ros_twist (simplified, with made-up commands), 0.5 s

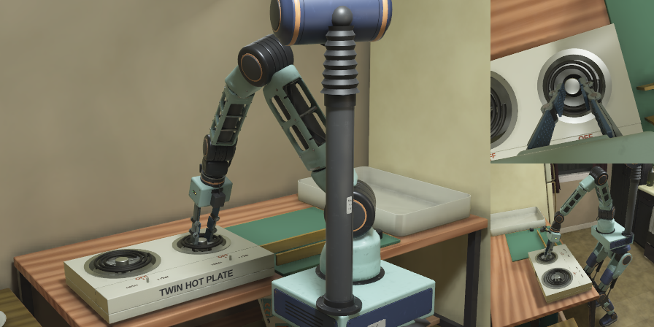R 535 64 97, 36 -1 -93, -4 -100 0, 32. Base. Camera -1010 1008 741, 79 -56 -24, -58 -81 -3

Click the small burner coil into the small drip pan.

twist: {linear: {x: 0.001, y: 0.000, z: 0.002}, angular: {x: -0.01, y: 0.00, z: 0.02}}
gripper: {position: 0.047}
cmd_vel: {linear: {x: 0.000, y: 0.000}, angular: {z: 0.000}}
